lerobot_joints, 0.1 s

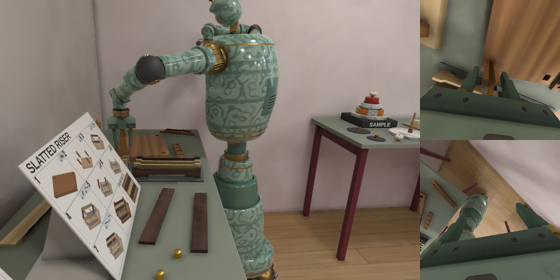R joints 166 63 -147 119 -96 106 -172, 362 -343 371, 0 -1 -100, -1 -100 1, 110. L joints 69 83 -91 110 99 -78 6, 354 441 75, 0 0 -100, -72 -69 0, 48. Torso joints 378. Base. Camera -502 1325 485, 42 -85 -31, -89 -45 4
{"right_j1.pos": 166.1, "right_j2.pos": 62.5, "right_j3.pos": -146.5, "right_j4.pos": 119.2, "right_j5.pos": -95.7, "right_j6.pos": 106.4, "right_j7.pos": -172.3, "right_grip.pos": 100, "left_j1.pos": 68.6, "left_j2.pos": 82.8, "left_j3.pos": -90.6, "left_j4.pos": 110.2, "left_j5.pos": 98.7, "left_j6.pos": -77.8, "left_j7.pos": 6.0, "left_grip.pos": 43, "t1.pos": 377.6, "forward.pos": 0.0, "left.pos": 0.0, "turn_left.pos": 0.0}

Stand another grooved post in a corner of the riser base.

{"right_j1.pos": 166.1, "right_j2.pos": 62.5, "right_j3.pos": -146.5, "right_j4.pos": 119.1, "right_j5.pos": -95.7, "right_j6.pos": 106.4, "right_j7.pos": -172.3, "right_grip.pos": 100, "left_j1.pos": 68.9, "left_j2.pos": 82.9, "left_j3.pos": -90.3, "left_j4.pos": 110.6, "left_j5.pos": 98.8, "left_j6.pos": -78.6, "left_j7.pos": 6.5, "left_grip.pos": 43, "t1.pos": 377.9, "forward.pos": 0.0, "left.pos": 0.1, "turn_left.pos": 0.0}
